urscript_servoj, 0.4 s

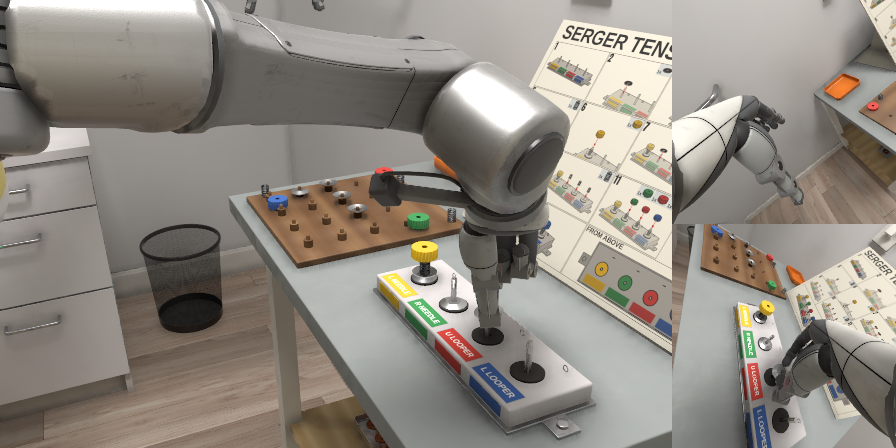R joints 90 84 -95 99 125 -44 -42, 645 -390 875, 5 -3 -100, 52 86 0, 6, tips 17 35 122, 18 67 123, 7 48 70, -11 45 63. L joints 62 77 -23 123 78 -98 55, 584 338 1087, 0 0 -100, -100 0 0, 104, tips 9 10 133, 25 -112 135, 6 -113 135, -11 -113 131. Torso joints 572. Base. Camera 381 -900 1222, 20 89 -41, 97 -24 -4
servoj([1.5622, 1.4740, -1.6548, 1.7302, 2.1891, -0.7612, -0.7354]) # right
rq_move(240) # right
set_thumb([0.017, 0.035, 0.122]) # right
set_index([0.018, 0.067, 0.123]) # right
set_middle([0.007, 0.048, 0.070]) # right
set_ring([-0.011, 0.045, 0.063]) # right
servoj([1.0810, 1.3468, -0.4059, 2.1505, 1.3697, -1.7082, 0.9586]) # left
rq_move(0) # left
set_thumb([0.009, 0.010, 0.133]) # left
set_index([0.025, -0.112, 0.135]) # left
set_middle([0.006, -0.113, 0.135]) # left
set_ring([-0.011, -0.113, 0.131]) # left
set_torso([0.572])
set_base([0.000, 0.000, 0.0000])

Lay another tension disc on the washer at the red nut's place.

servoj([1.5453, 1.4720, -1.6569, 1.7373, 2.1812, -0.7412, -0.7382]) # right
rq_move(255) # right
set_thumb([0.017, 0.039, 0.120]) # right
set_index([0.019, 0.062, 0.121]) # right
set_ring([-0.011, 0.044, 0.063]) # right
servoj([1.0806, 1.3476, -0.4052, 2.1512, 1.3703, -1.7082, 0.9589]) # left
set_base([0.000, 0.000, 0.0002])
